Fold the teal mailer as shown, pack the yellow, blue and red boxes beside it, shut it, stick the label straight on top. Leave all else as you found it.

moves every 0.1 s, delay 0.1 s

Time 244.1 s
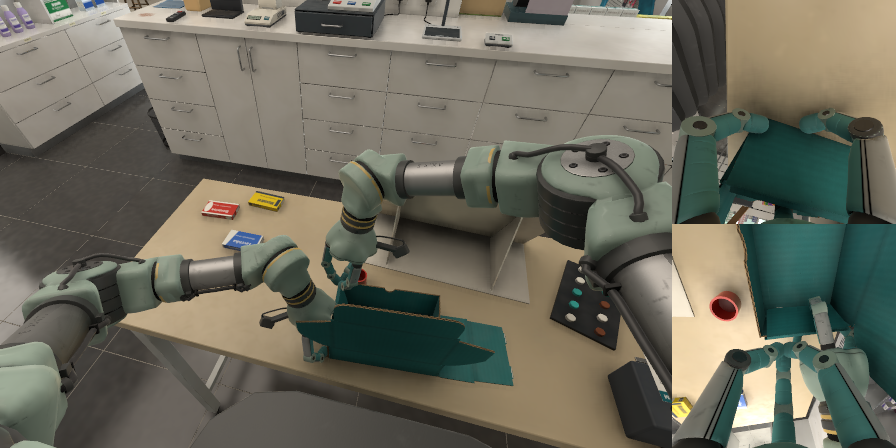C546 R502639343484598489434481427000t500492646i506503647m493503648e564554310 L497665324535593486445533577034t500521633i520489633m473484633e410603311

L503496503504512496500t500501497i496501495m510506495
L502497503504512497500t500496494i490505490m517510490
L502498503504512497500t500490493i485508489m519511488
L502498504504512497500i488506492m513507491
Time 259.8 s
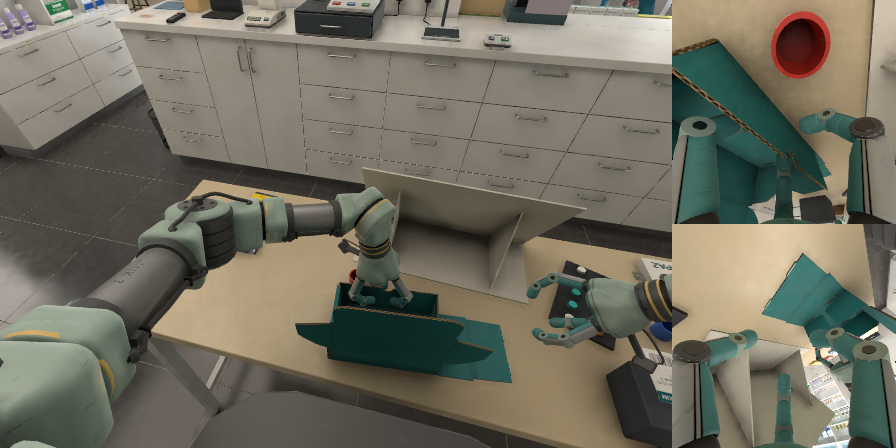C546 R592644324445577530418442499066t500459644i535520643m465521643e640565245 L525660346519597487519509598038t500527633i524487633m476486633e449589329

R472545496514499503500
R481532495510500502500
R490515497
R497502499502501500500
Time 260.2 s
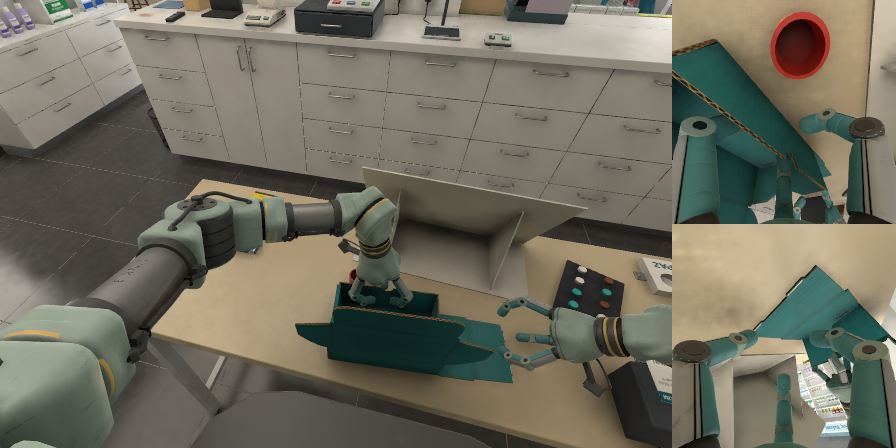C546 R585656323442571539420440490066t500459644i535520643m465521643e638575244 L525659346519597487519509598038t500527633i524487633m476486633e449589329

hold
hold
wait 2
Lt500495500i495502500m504502500
hold
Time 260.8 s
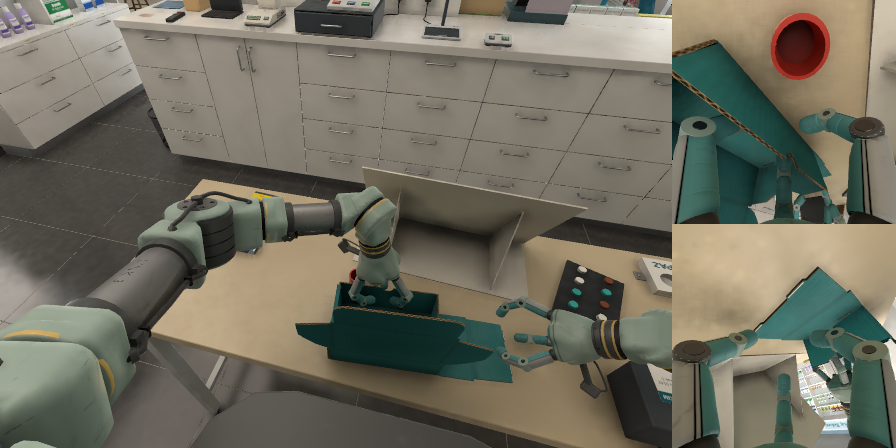C546 R585656323442571540420441491066t500459644i535520643m465521643e638575244 L525659346519597487519509598038t500527633i524487633m476486633e449589329

Lt500496500i495502500m504503500
Lt500497500i496503500m504503500
Lt500497500i496503500m504503500
Lt500497500i496503500m504502500
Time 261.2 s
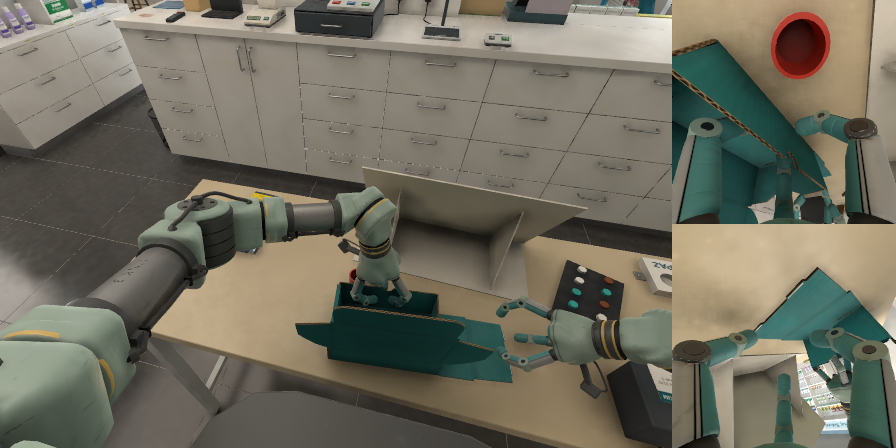C546 R585656323442571540420441491066t500459644i535520643m465521643e638575244 L525659346519597487519509598026t500521633i518489633m481490633e449589329

Lt500497500i495503500m505502500
Lt500496500i495503500m505502500
Lt500496500i495503500m504503500
Lt500496500i495503500m504503500
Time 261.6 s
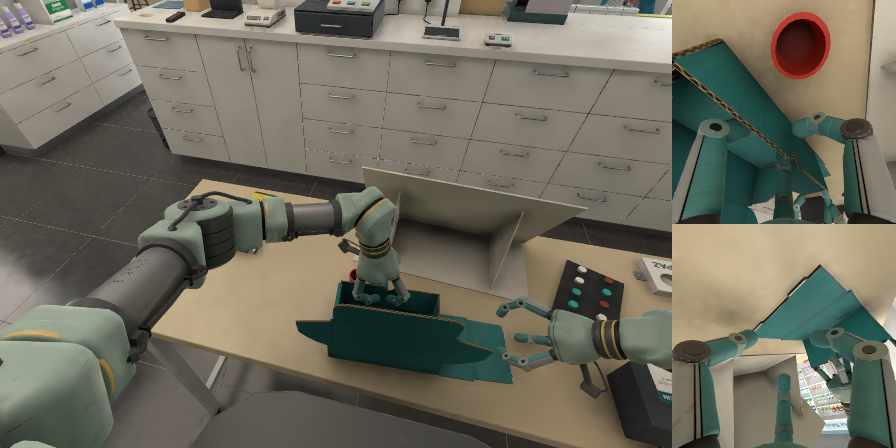C546 R585656323442571540420441491066t500459644i535520643m465521643e638575244 L525659346519597487519509598015t500517633i512493633m487492633e449589329

Lt500496500i495503500m504503500
Lt500495500i495503500m505502500
Lt500495500i495503499m505502500
Lt500500499i496503499m505503500
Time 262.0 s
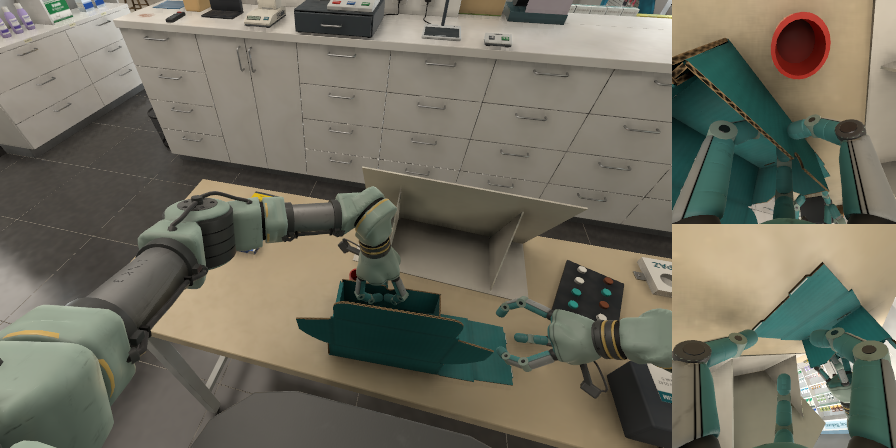C546 R585656323442571540420441491066t500459644i535520643m465521643e638575244 L525659346519597487519509598004t500512633i507495634m492495633e449589329

Lt500497498i496503497m503502498
Lt500491494i489507490m510506491
Lt500486490i483510483m516509484
Lt500485488i481512480m518511481
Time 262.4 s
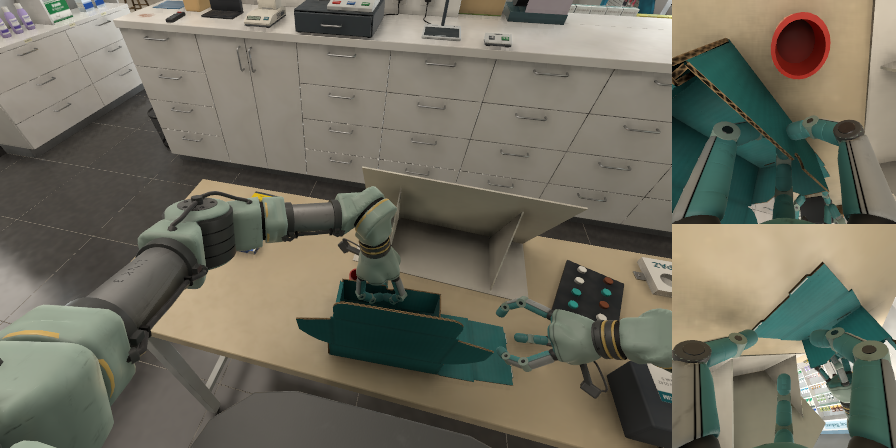C546 R585656323442571540420441491066t500459644i535520643m465521643e638575244 L525659346519597487519509598000t500511632i505496633m494496632e449589329

Lt500485489i481512481m518511482
hold
hold
hold
hold
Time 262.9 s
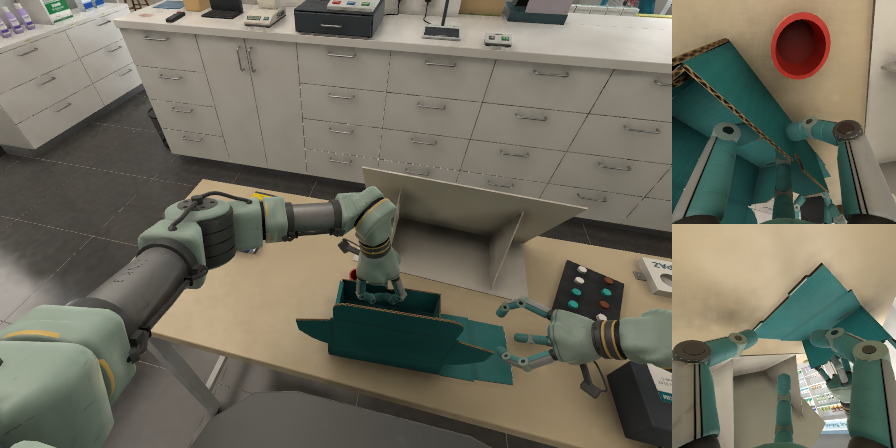C546 R585656323442571540420441491066t500459644i535520643m465521643e638575244 L525659346519597487519509598000t500510632i505496632m494496632e449589329

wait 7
L498495497503500500500
L498487494509499499500
L497480491514498498500
L497477488517498497500
L496477486517498496500
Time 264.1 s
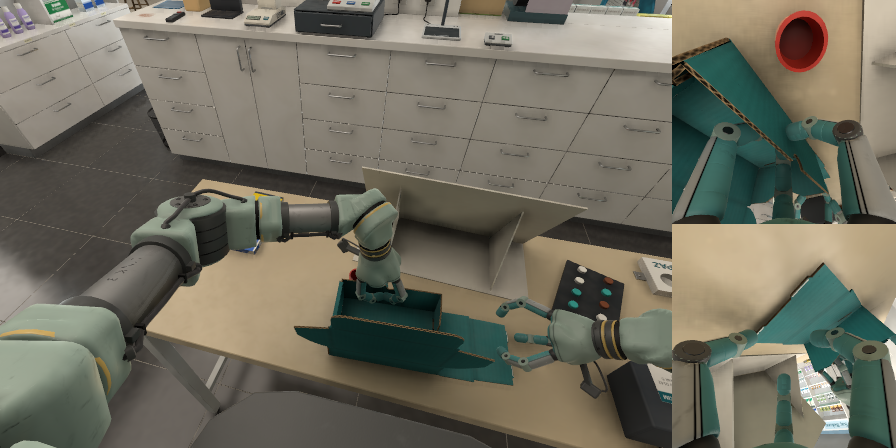C546 R585656323442571540420441491066t500459644i535520643m465521643e638575244 L525655345520598498518498598000t500510632i505496632m494496632e444586329

L496478485517499496500
L497482486514499497500
L498488491
hold
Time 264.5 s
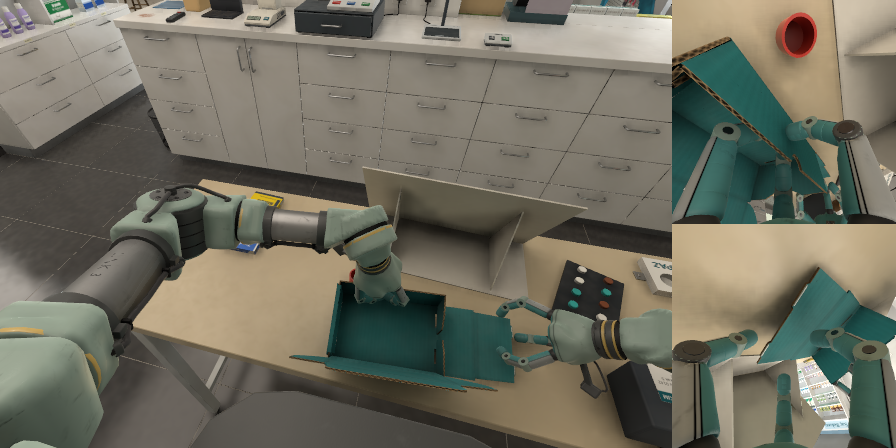C546 R585656323442571540420441491066t500459644i535520643m465521643e638575244 L524648341524595518516478596000t500510632i505496632m494496632e440584330

hold
hold
R491502505
R484505510
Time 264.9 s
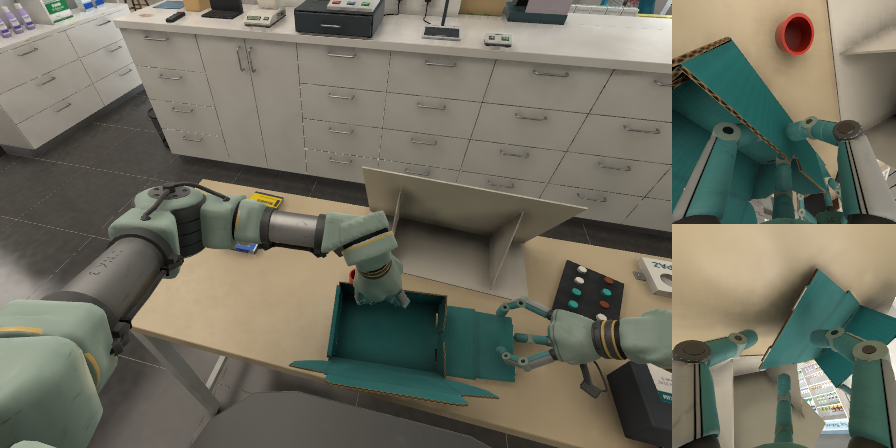C546 R585656323442571540420441491066t500459644i535520643m465521643e638575244 L524647340524595519516477596000t500510632i505496632m494496632e440584330

R478506512
R476504509
R474501506500500500500
R473499504 L499500500
